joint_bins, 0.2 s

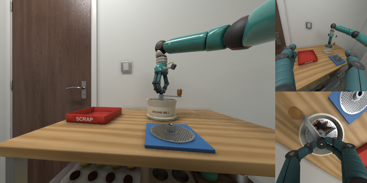R joints 115 78 -74 75 -79 100 100, 577 -369 146, 0 0 -100, -26 97 0, 19, tips 0 -19 144, 12 17 145, -12 19 146. L joints 46 58 29 131 -76 61 -90, 440 179 318, 48 -87 -7, -87 -49 8, 126, tips 0 75 145, 12 -74 147, -12 -74 147. Torso joints 393. Base. Head -25 0. Camera 178 -38 142, 91 -42 0, -42 -91 0

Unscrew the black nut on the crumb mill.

129 128 127 127 128 128 47 9 128 124 130 128 131 129 128 131 130 128 128 128 128 128 128 128 255 128 128 128 128 128 128 128 128 128 128 128 128 128 128 128
